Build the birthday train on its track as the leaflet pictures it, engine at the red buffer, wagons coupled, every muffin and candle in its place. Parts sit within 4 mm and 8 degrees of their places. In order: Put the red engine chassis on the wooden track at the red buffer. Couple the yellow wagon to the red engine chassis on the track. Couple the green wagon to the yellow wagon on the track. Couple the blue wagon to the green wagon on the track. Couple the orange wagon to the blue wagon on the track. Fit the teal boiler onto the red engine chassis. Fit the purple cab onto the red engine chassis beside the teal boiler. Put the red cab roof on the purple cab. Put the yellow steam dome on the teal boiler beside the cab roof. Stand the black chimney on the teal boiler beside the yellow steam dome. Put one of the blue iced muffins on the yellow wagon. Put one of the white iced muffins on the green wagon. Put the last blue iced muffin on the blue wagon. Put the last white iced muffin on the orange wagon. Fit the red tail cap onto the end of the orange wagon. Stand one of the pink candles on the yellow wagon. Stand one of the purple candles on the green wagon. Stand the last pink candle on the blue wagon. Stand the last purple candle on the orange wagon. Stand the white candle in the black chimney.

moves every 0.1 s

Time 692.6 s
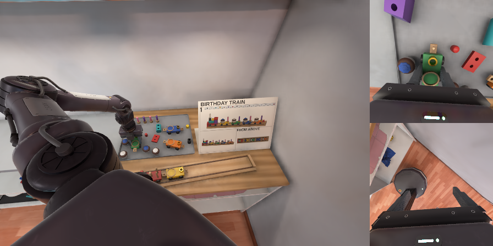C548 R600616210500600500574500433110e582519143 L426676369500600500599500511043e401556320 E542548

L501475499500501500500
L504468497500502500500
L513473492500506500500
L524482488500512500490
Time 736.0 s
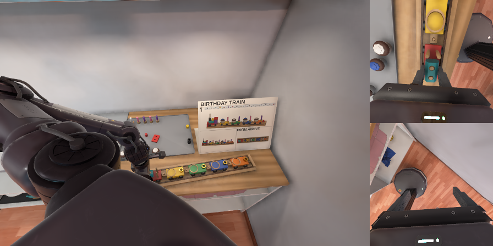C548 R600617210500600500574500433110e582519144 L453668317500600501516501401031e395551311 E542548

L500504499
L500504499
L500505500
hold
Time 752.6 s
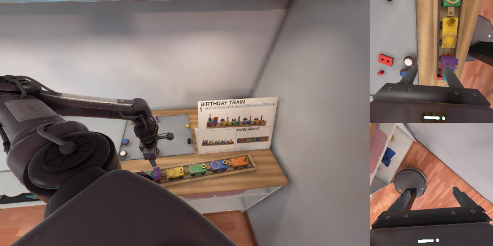C548 R600617210500600500574500433110e582519144 L461656334500600500507500400070e398554316 E542548

L487507562501512500500
L487515561501512500500
L488524559501512500500
L489529552501511500500
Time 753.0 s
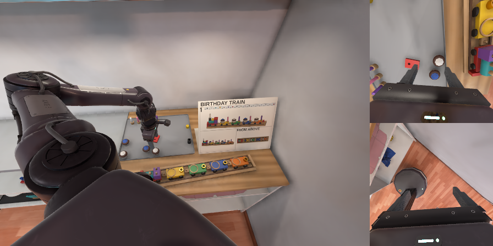C548 R600617210500600500574500433110e582519143 L455663364501600499486500401070e405556325 E542548

L491529543501508500500
L494522529501505500500
L496513516501504500500
L497506506
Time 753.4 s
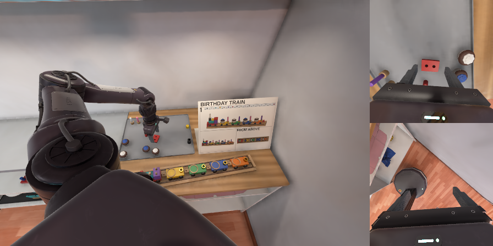C548 R600617209500600500574500433110e582519143 L453673377501600499478500403070e414559332 E542548

hold
hold
hold
hold
hold
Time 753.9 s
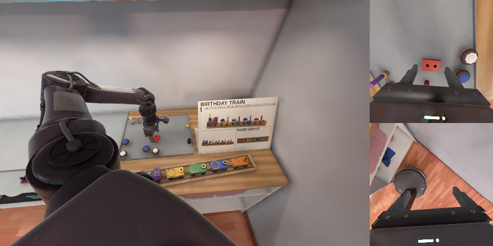C548 R600617209500600500574500433110e582519143 L452674378501600500476500403070e414560332 E542548

hold
L500498498
hold
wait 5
L500502499
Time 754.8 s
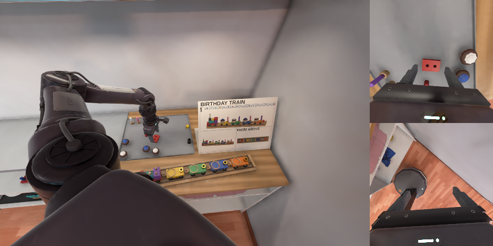C548 R600617209500600500574500433110e582519143 L452674378501600500477500403070e414559332 E542548

L500505499500500501500
L500510499
L500513500
L500511499
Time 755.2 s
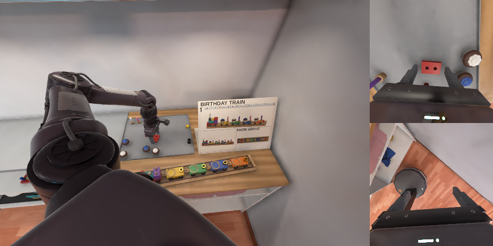C548 R600617209500600500574500433110e582519143 L452678378500600500476500403070e416561334 E542548

L500506499
L500502499
L500500499
hold
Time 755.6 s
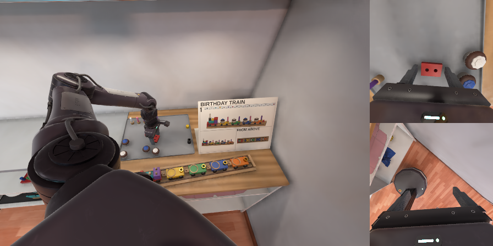C548 R600617209500600500574500433110e582519143 L452680378500600500477500403070e417562334 E542548

L500499499500500500460
L500499499500500500460
L500499499500500500460
hold
L500499499500500500460
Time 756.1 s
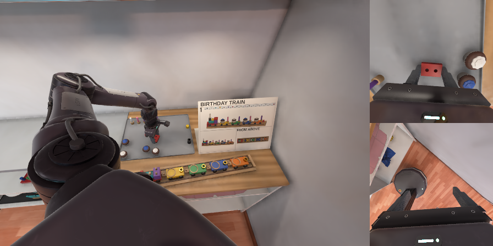C548 R600617209500600500574500433110e582519143 L452680378500600500477500403052e417562334 E542548

L500499499500500500460
L500499499500500500490
L499499499501500500490
L499499499501500500490
hold
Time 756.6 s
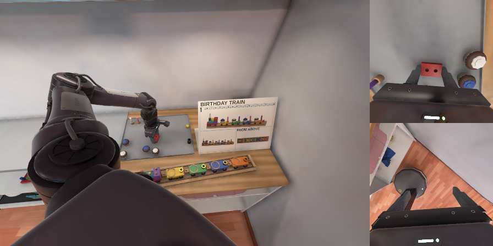C548 R600617209500600500574500433110e582519143 L452680378500600500477500403052e417562334 E542548

hold
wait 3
L501492497500499500500
L502484493
L503471483500497500500
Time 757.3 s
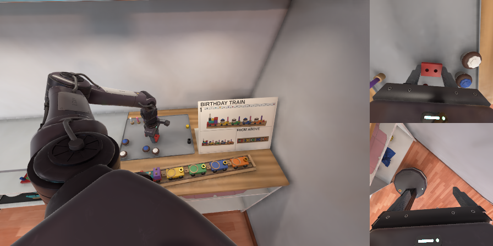C548 R600617209500600500574500433110e582519143 L453677377500600500477500403052e415560332 E542548

L505460470500494500500
L508457456500492500500
L510461444499490500500
L512473438499488500500e478494476
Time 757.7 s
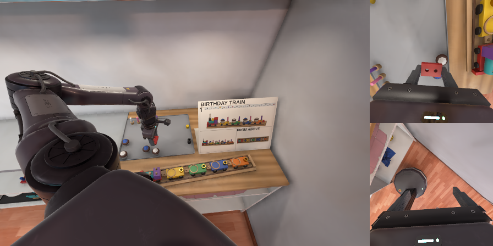C548 R600617209500600500574500433110e582519143 L456660359500600501489501401052e403555322 E542548

L513486436499487500500e483498481
L513494435499488500500e490499486
L512498438499488500500e494500492
L510500447499490500500e498500498
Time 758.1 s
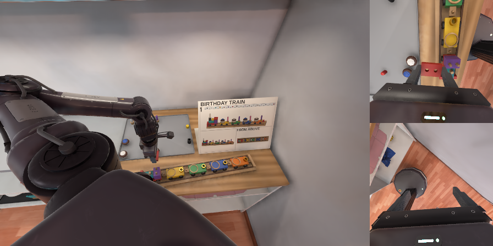C548 R600616210500600500574500433110e582519144 L462656332500600500508500400052e398554316 E542548

L508500458500492499500
L505501473500495499500
L501501485499498500500
L500500494499499500500
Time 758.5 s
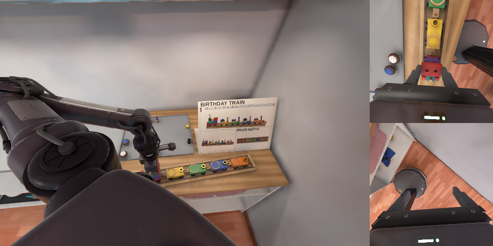C548 R600617210500600500574500433110e582519144 L464657319500600500516500401052e398554316 E542548

hold
hold
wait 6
L500500499
L500502499
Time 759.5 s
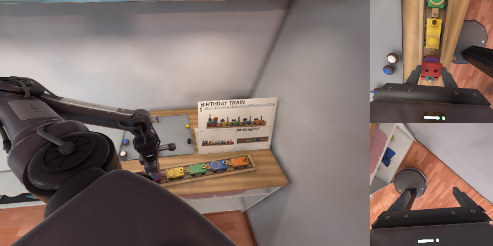C548 R600617210500600500574500433110e582519144 L464657319500600500517500401052e398554316 E542548

L500504500
L500504500
L499504499
L499504499
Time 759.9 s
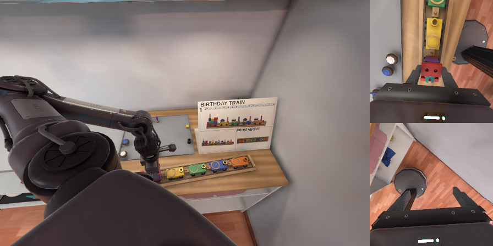C548 R600617210500600500574500433110e582519144 L464658319500600500517500401052e399555317 E542548

L500504499
L500504499
L499504499
L499504500
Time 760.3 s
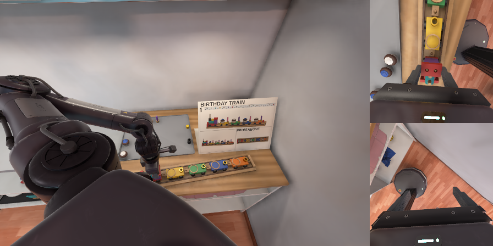C548 R600617210500600500574500433110e582519144 L464661319500600500517500401052e399555318 E542548

L499504500
hold
L500501499
L500500499
